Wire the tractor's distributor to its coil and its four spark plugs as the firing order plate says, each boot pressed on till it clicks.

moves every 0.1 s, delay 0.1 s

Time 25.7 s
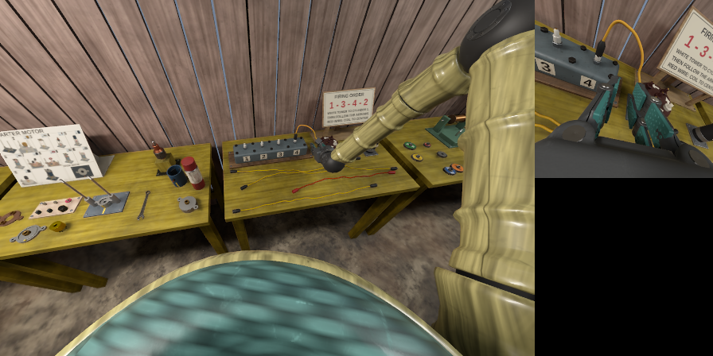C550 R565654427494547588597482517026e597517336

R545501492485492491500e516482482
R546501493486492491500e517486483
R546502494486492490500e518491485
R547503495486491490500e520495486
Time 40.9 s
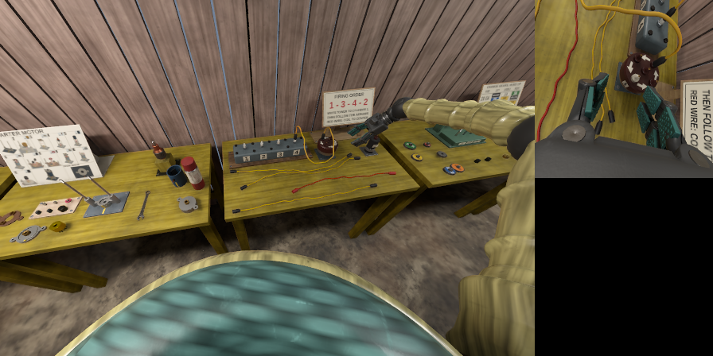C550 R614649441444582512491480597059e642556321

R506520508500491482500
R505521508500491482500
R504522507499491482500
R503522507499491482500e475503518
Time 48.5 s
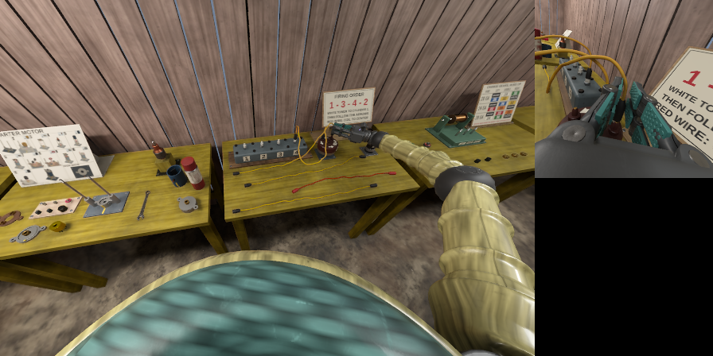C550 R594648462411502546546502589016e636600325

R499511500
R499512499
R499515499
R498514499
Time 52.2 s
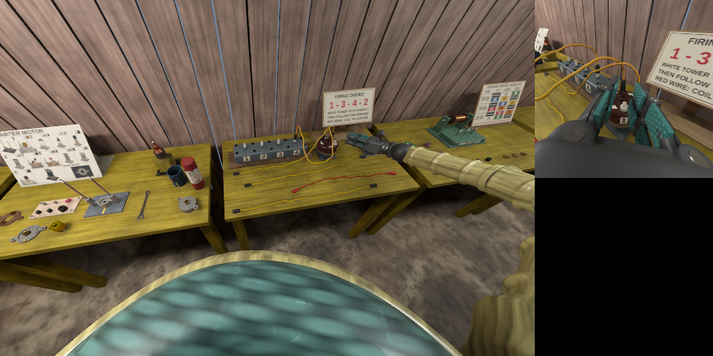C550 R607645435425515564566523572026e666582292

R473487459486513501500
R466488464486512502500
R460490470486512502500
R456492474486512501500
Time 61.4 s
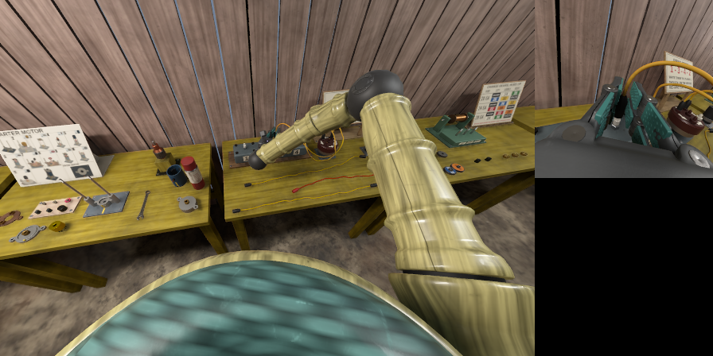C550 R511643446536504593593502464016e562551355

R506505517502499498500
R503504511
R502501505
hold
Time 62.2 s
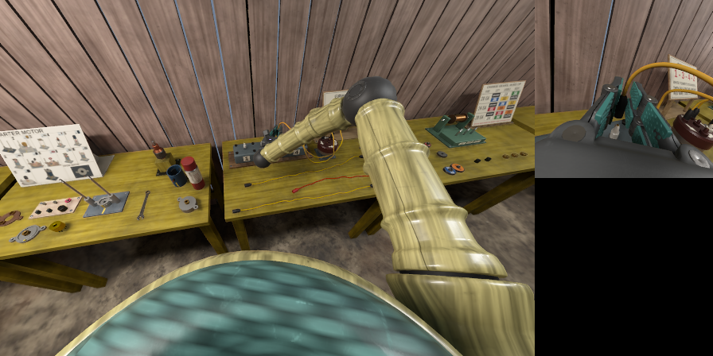C550 R513645453534501594594501466016e561555355

R502506498
R502510498
R502512499
R501513499
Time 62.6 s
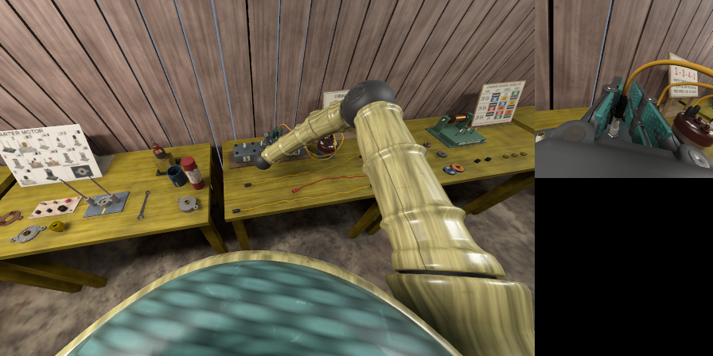C550 R514649452534501594594501466016e561556356

R500512499
R500512499
R499514499
R499514499
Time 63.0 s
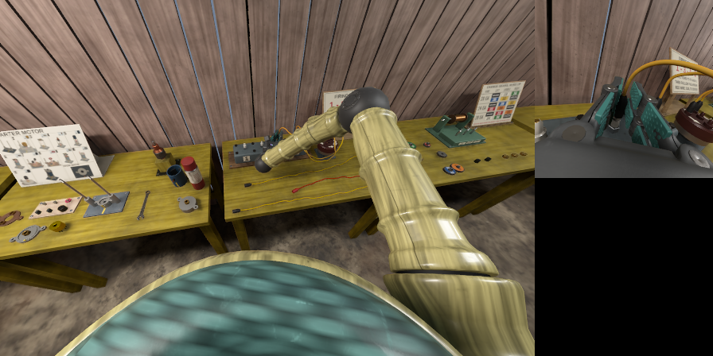C550 R515654452535500594594501465016e560561356

R499513499
hold
hold
R500505501e499496500
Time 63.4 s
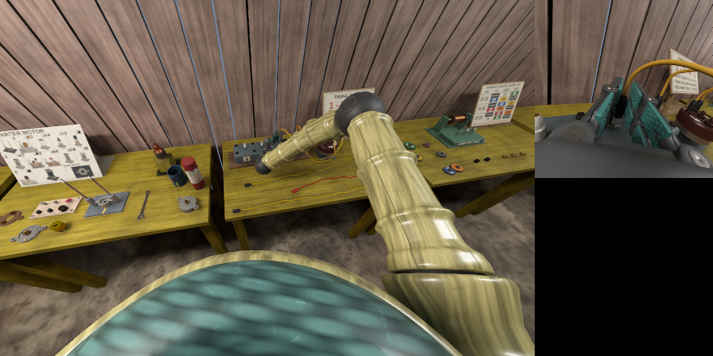C550 R515655453535498594594501465016e560564357

R501499501
R501498501
R501498501
hold
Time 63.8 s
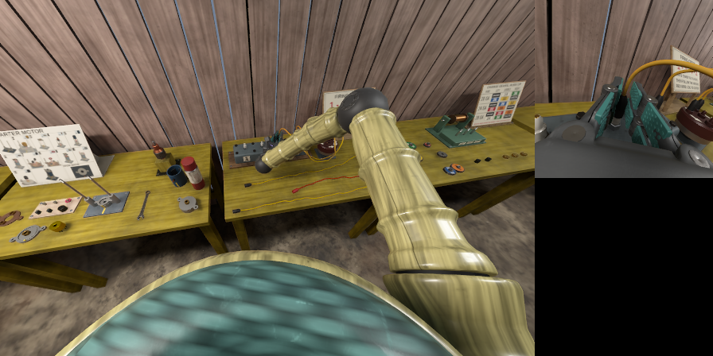C550 R515654452534501594594501466016e560561356

hold
R500498501500500499510
R500498501500500500509
R500499500
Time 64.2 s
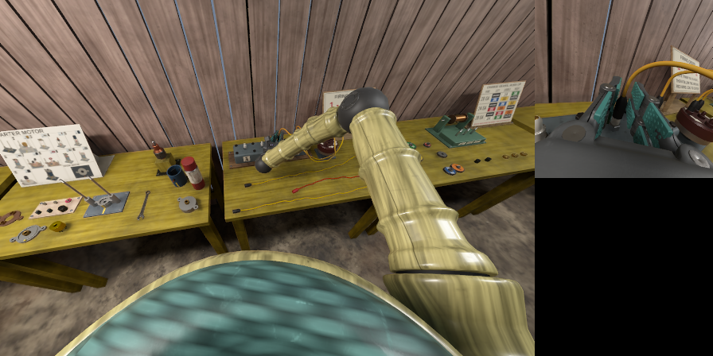C550 R515654452534501594594500466027e560561356

hold
R499500497
R497499493
R495498486499501501500
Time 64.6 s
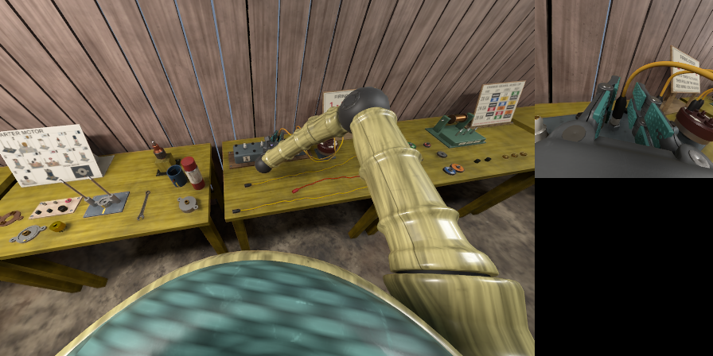C550 R515654451534501594594501466025e560561356

R493498479497502503500
R491498477495503505500
R491498477492505508500
R491498477489506511500
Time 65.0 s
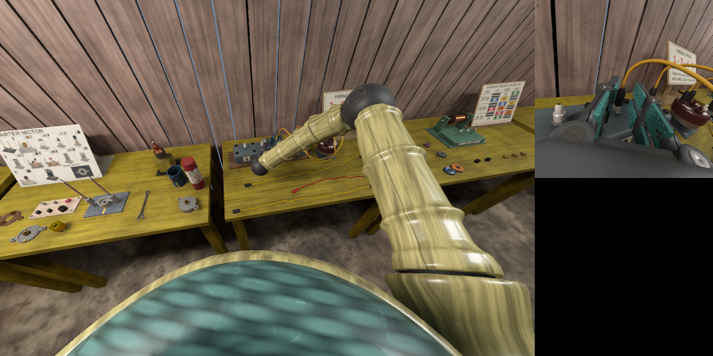C550 R511653443537509592593504462025e562558356

R491499478488507512500e511491498
R490500479488507512500
R488500479488507511500
R488501479488507511500
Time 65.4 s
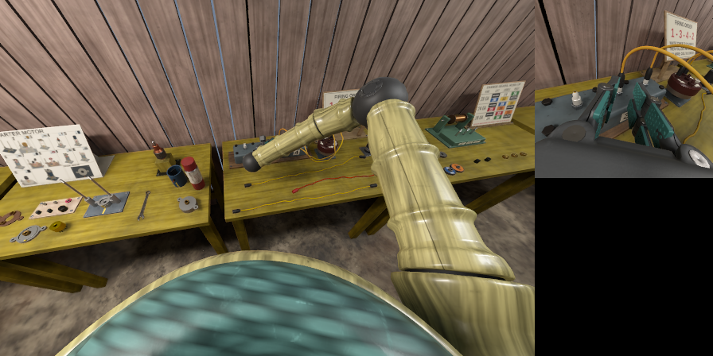C550 R507653433543532585587512452025e567555355

R488502479488507512500
R488502479488508512500
R487502479488507512500
R486502480488507512500
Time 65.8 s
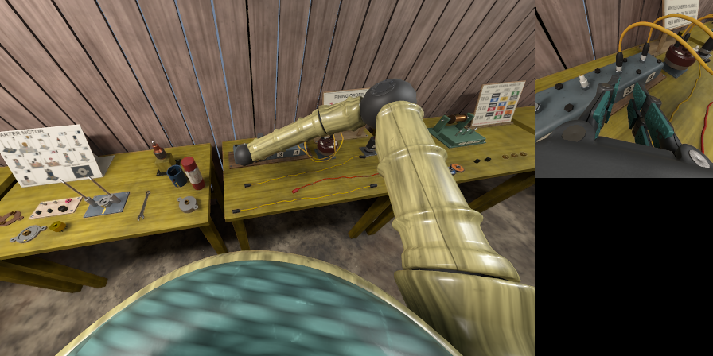C550 R501654423544554572578517440025e572556354

R487503481488507512500
R486504481488507512534
R485505481488507512500
R486506482488507512500
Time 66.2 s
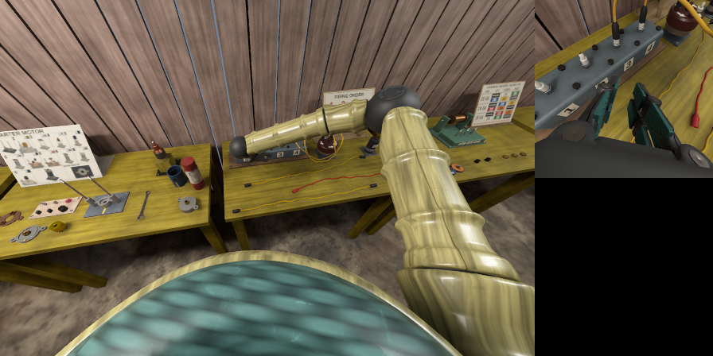C550 R495655414539573556568518429031e577559354

R486507482488507512500
R485508482488507512500
R485508482488507512500
R485510483487507512500
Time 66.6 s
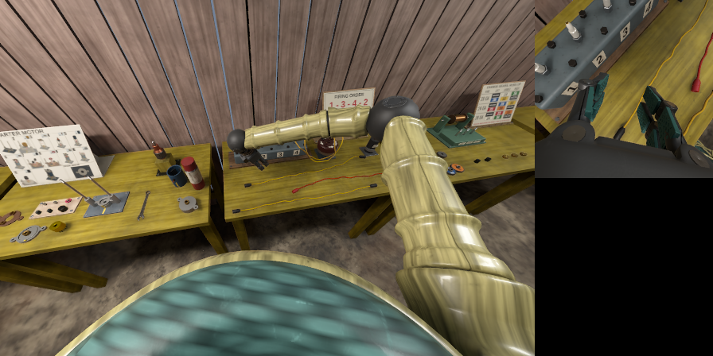C550 R488658406530588538556516419059e580565354

R486512484488507512500
R486514484488507512500
R486515485488507512500
R488516487488507512500
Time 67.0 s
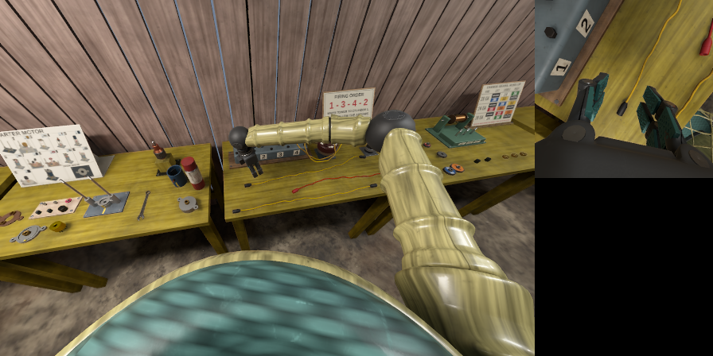C550 R482663399516597517545509411059e584575354

R491517489489506511500
R494515492491505509500
R495511494494504506500
R497506497497502504500
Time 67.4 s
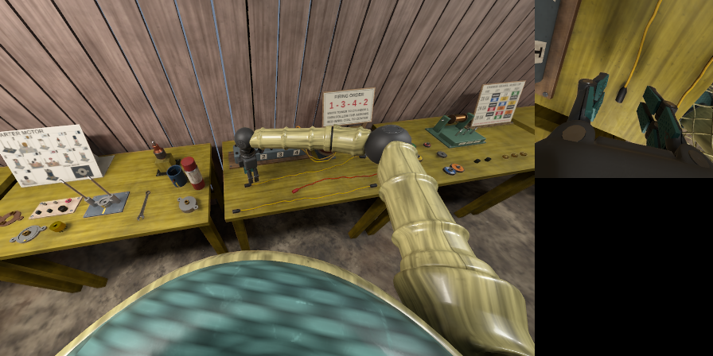C550 R478670395502600502536501407059e587585352

hold
hold
hold
R500506499500502500468
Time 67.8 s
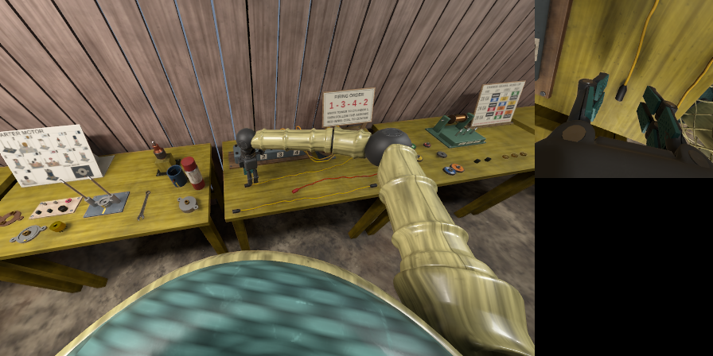C550 R478671394500600500535500406059e588588352

R500512498499503500500
R500520498499504500500
R500524499500506500500
R499523499
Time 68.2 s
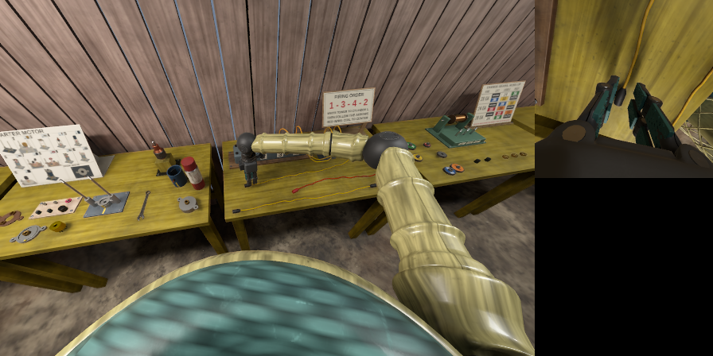C550 R478678394500600499530499405027e587590352

R499519499500502500500
R500513500
R500507500
R500503500
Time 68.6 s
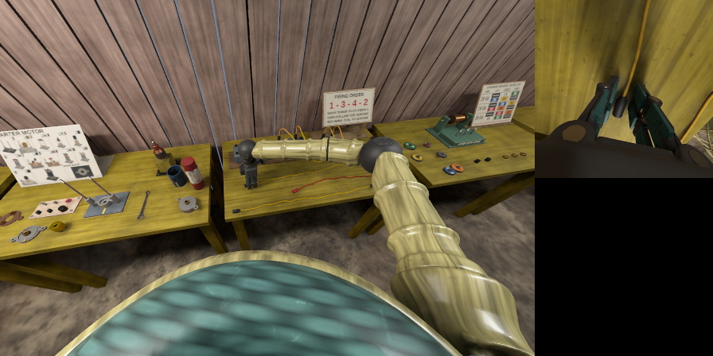C550 R478685394500600499527499404027e586595351

hold
hold
R500502499500500500490
R500502499500500500490
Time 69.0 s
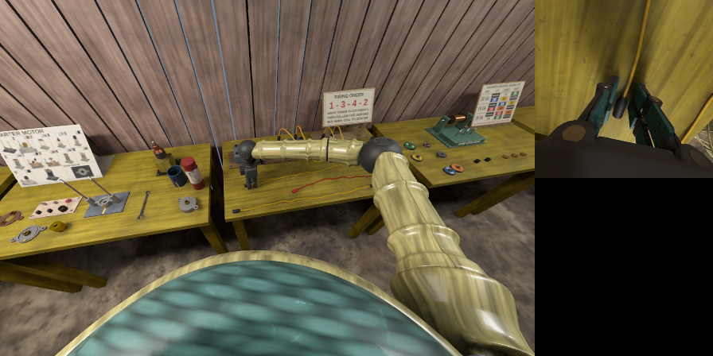C550 R478685394500600499527500404027e586595351

R500502500500500500474
R499501500
hold
hold
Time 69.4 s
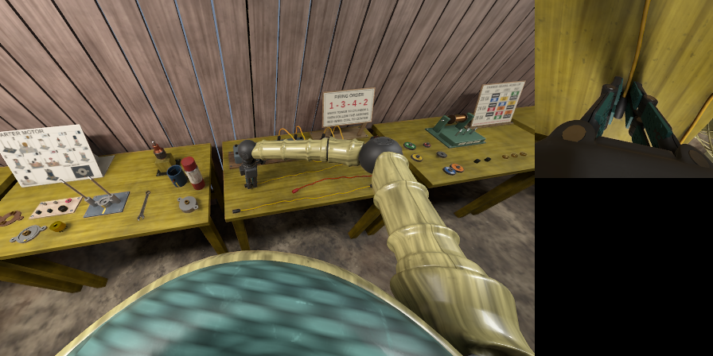C550 R478685394500600499526499404016e586595351

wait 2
R500498500
R500493500501499499500
R500486501505496496500
R500480501508494494500
R500478502510493493500e495477504
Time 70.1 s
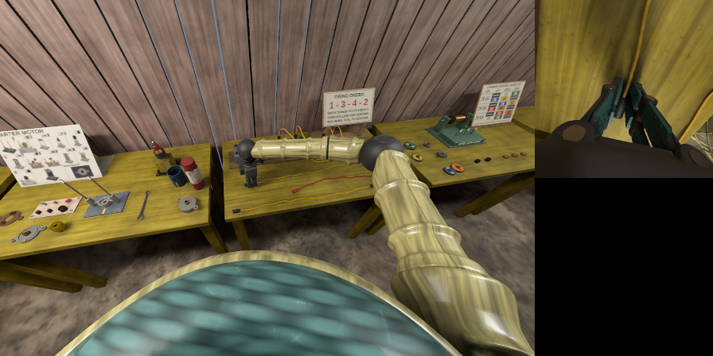C550 R478682394502600503529502404016e586592352

R501478503511491491500e493475504
R503478505512490490500e491474504
R502477507513490491500
R503478507513490491500
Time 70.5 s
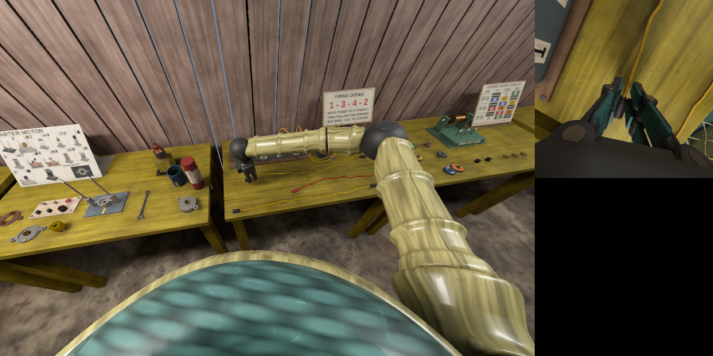C550 R479672395513597520542513410016e583581354

R503478508513490490500
R504479509513491490500
R504480511512491491500
R505480512512490491500
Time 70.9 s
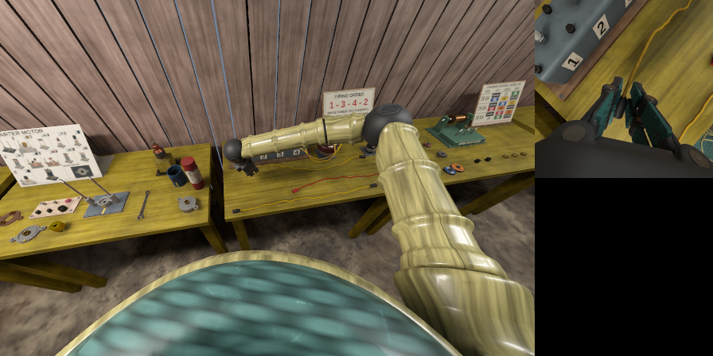C550 R480663399521588542558523422016e579569355

R505481513513490491500
R505482514513491491500
R506483515513491490500
R506484517513490490500
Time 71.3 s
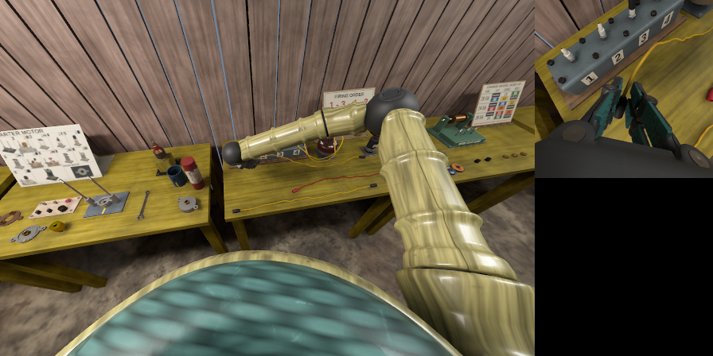C550 R483655405525576561572528436016e576559354

R506486517513490491500
R506487518513490491500
R506488518513490491500
R506489519513490491500
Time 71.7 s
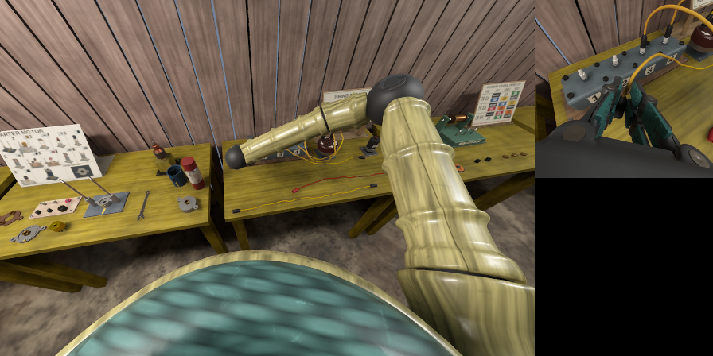C550 R486649413524558578584528454016e574552354

R505490520513490491500
R505492521513491491500
R505493521513491491500
R504494521513490491500
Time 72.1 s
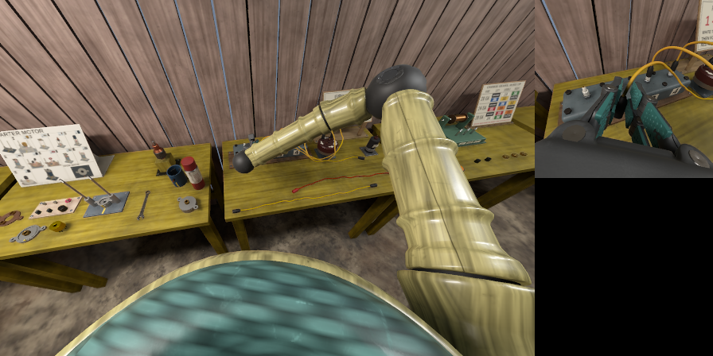C550 R488644422518539590593523472016e572548353

R504496521513490490500
R503498522513490490500e490499501
R502500522512490491500e488502502
R500502521512491492500
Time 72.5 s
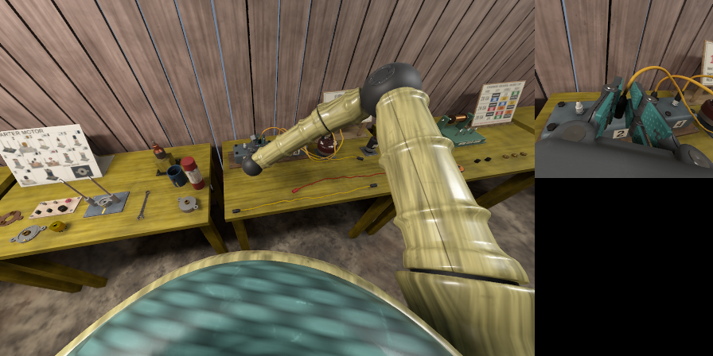C550 R490643432508518598599512490016e568547353

R500503522511492492500
R500505524508494494500
R500506523504496497500
R499505518502498499500
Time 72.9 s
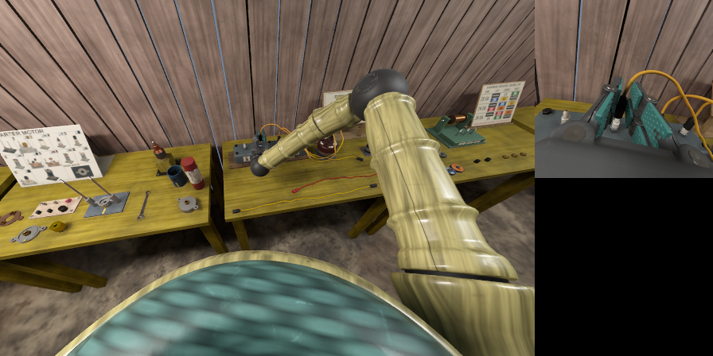C550 R490644442497503600600502503016e564551355

R500503511
R500501505
hold
hold
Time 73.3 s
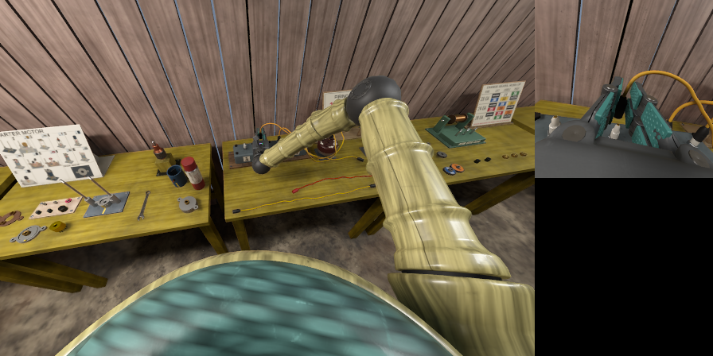C550 R490646447495501600600501505016e563554355

hold
hold
R501502500
R503506499e498501500
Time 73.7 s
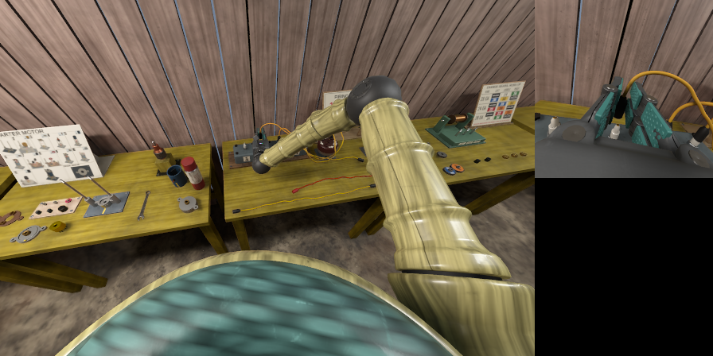C550 R490646447495501600600501505016e563554355

R503510499
R502511499
R502512499
R501512499
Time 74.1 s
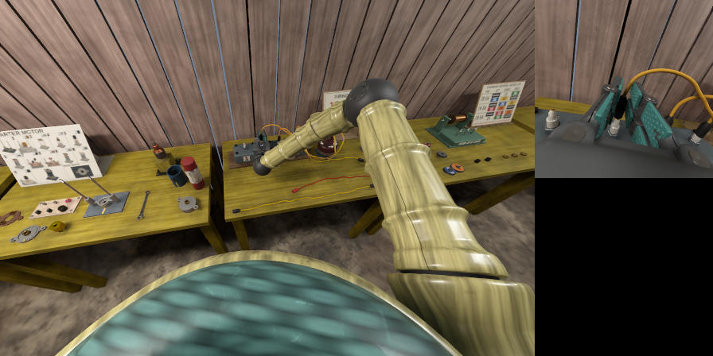C550 R491649447495501600600501505016e563556356

R500513500
R499514500
R499513499
R499513500
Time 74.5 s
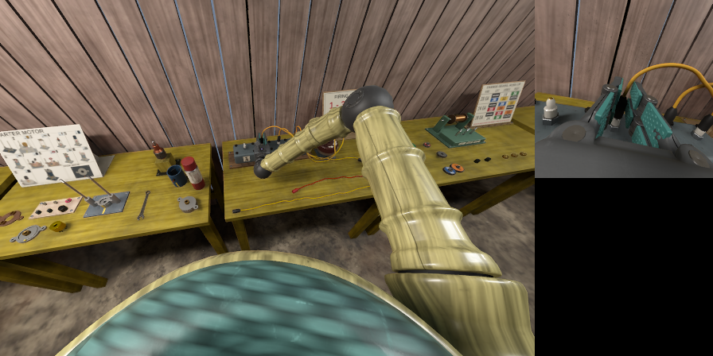C550 R491654448496500600600501504016e562560357

hold
R499512500
hold
hold
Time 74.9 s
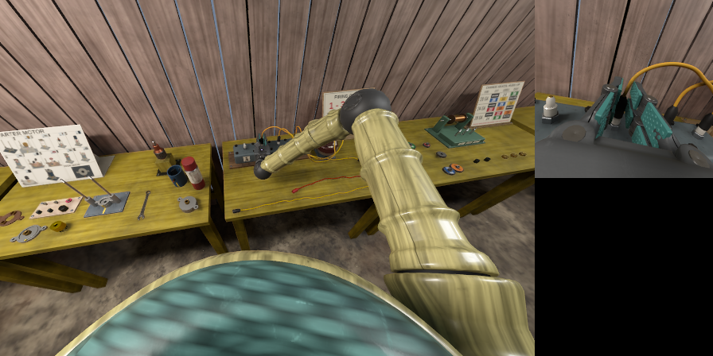C550 R491655448496499600600501504016e562562357

hold
R500505501
R501499502
R501497502
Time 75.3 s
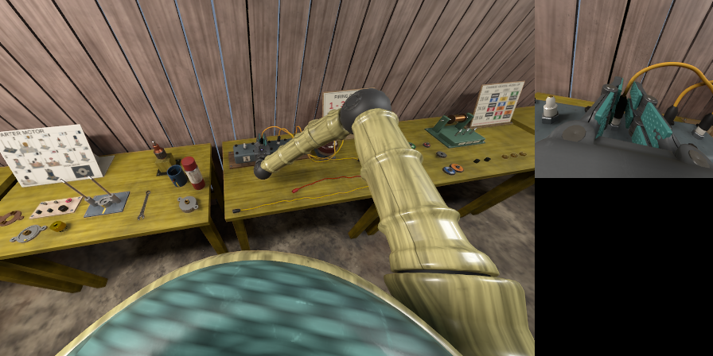C550 R491654448496499600600501504016e562562357

hold
hold
hold
hold
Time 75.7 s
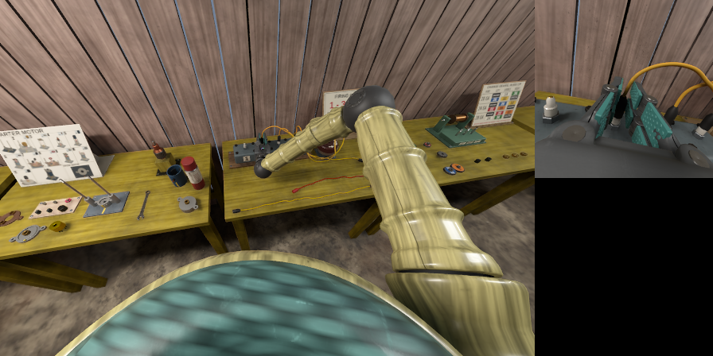C550 R492654447495501600600501505016e563560356

R500498501501500499510
R500498501501500499509
R500499500500500500500
hold
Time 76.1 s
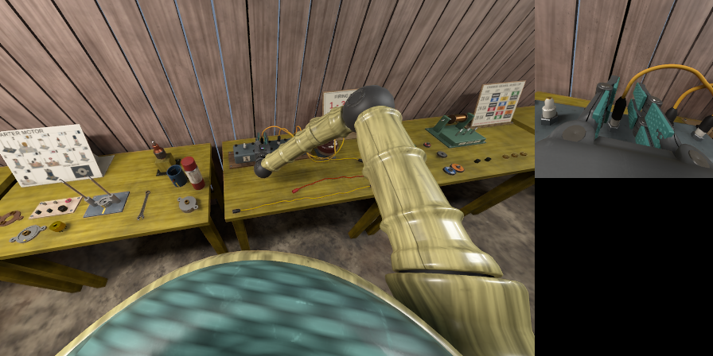C550 R492654448495501600600500505025e563560356

R500500497
R500499492e497496500
R501497482499500499500
R503495471496498498500
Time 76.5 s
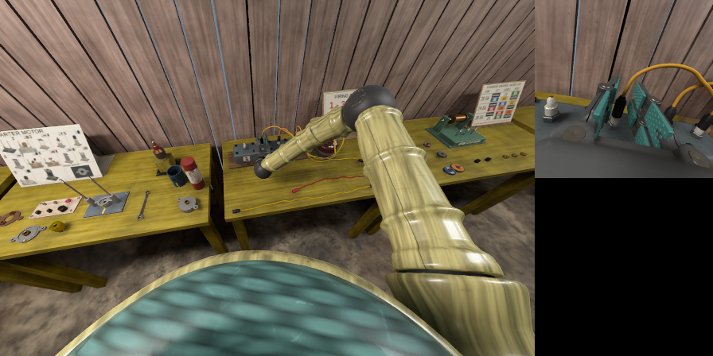C550 R492654446495501600600501505025e563559356

R506493461493497496500
R509491454490495494500e516461491
R512489452488494493500e516455488
R516487452487494492500e520451484
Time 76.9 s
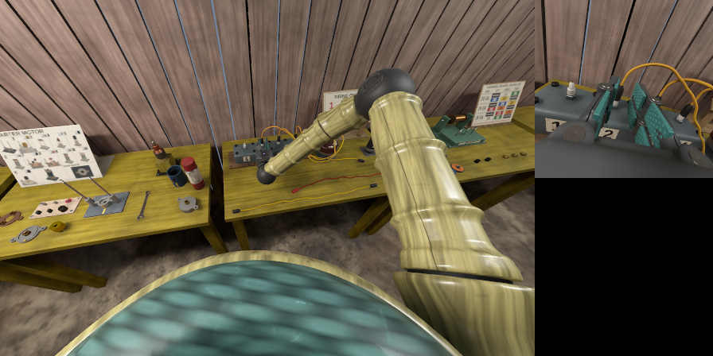C550 R494651430491511599599496510025e568547353

R521487453487493491500e522451481
R527488456487493491500e523451478
R532488460487493491500e525451475
R535487464487493491500e526451471
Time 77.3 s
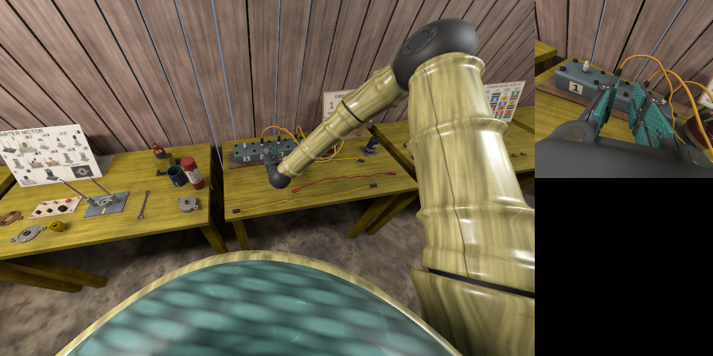C550 R504645410484531594597486521025e577526345

R541487470487493490500e527452467
R546489476487493490500e526454465
R549490482487493490500e525456463
R551491487488493489500e522460463
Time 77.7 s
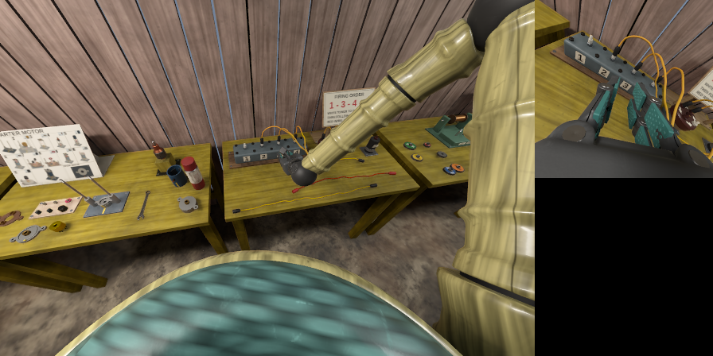C550 R521640396480550584591478535025e589506332

R552492493488493489500e517464464
R553494498488493489500e513469467
R554495503488492489500e508474472
R554497507488492489500e504479478
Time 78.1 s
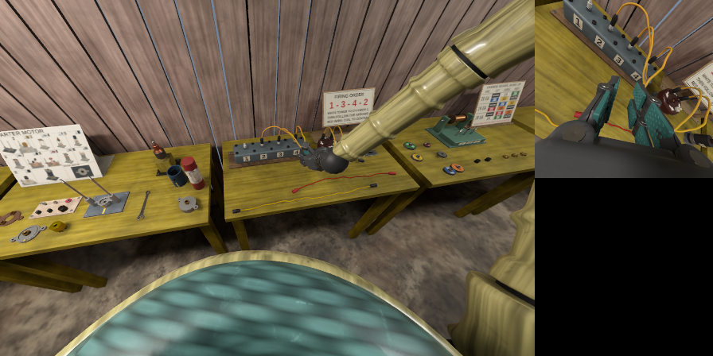C550 R544637392481567572583472549025e598491317

R553498511489492489500e501485485
R552500514490491489500e499491491
R552502517490491489500
R551504518490491489500
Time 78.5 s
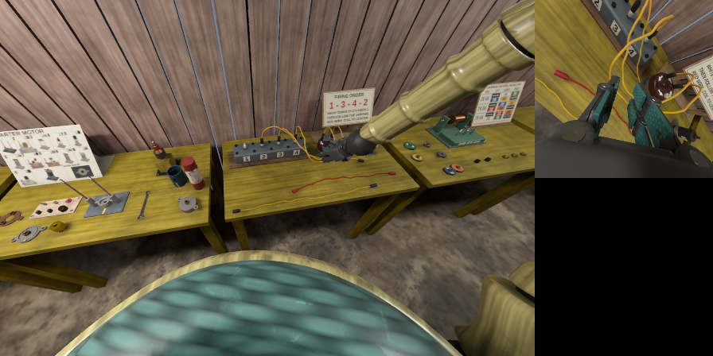C550 R567636396483580557570469564025e601485310

R549505520490491489540
R548507522491490490540
R546510524491490490540
R546512525491489491539
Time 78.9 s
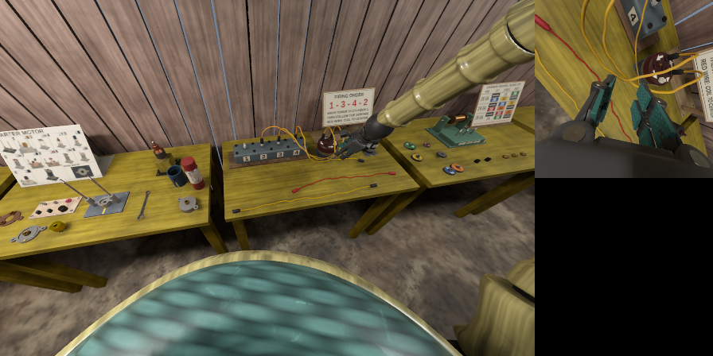C550 R589639405489590543555470578049e603488312

R543514527491489491500
R541517528491489492500e510532521
R539520529491488492500e513538522
R538523530492487493500e511543524
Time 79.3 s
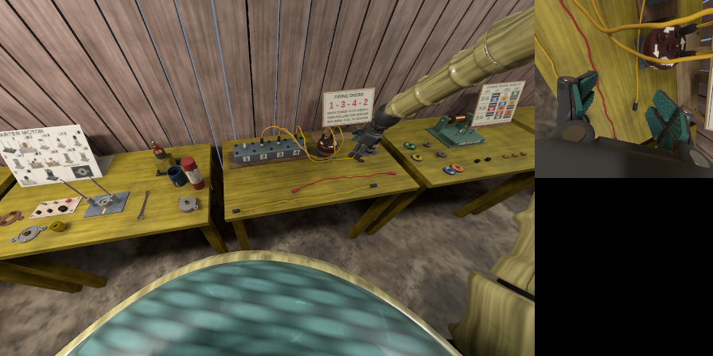C550 R608645417494596528536476590088e607500320

R534526530492487494500e508547526
R529529530491488495500
R525532530491488496500
R519535528491489497500
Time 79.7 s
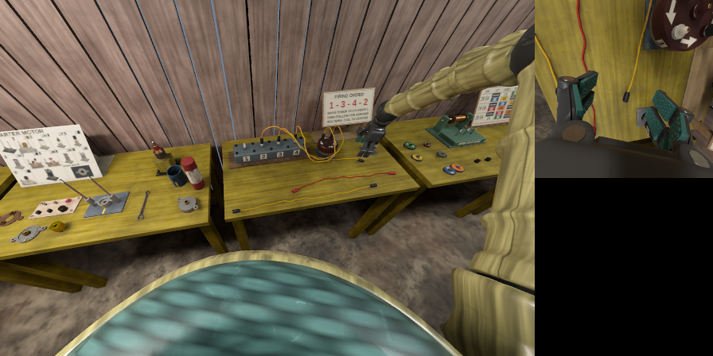C550 R624656430498599513516488598088e612521331

R513531522493491498500
R507522515495493499500
R502512508498496499500
R499504503
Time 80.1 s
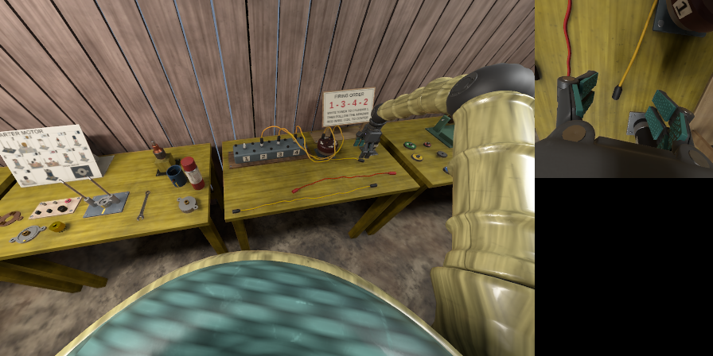C550 R631669439500600500501500600088e610545340

hold
R499499499500500500500
hold
hold
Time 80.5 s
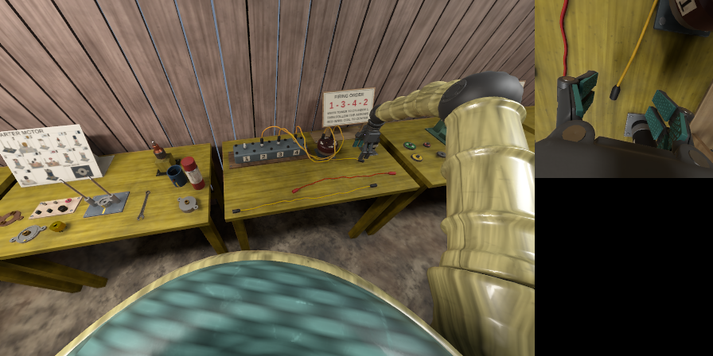C550 R631670440500600500500500600088e610547341

R499503499500501500460
R500507498500501500460
R500513497500501500460
R501517495500502500462
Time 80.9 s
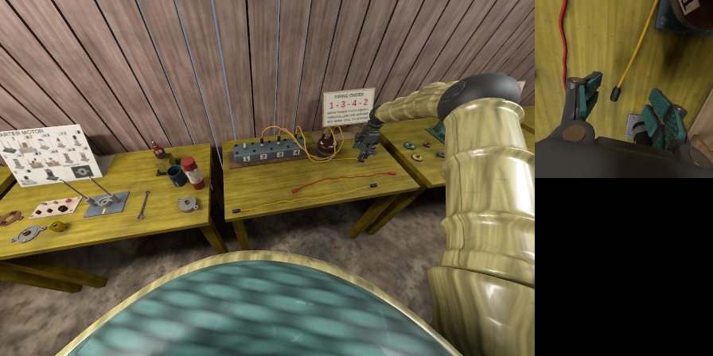C550 R631672440500600500501500600065e610548342

R500519495500502500500
R500518496500502500500
R500518497
R500516498500501500500
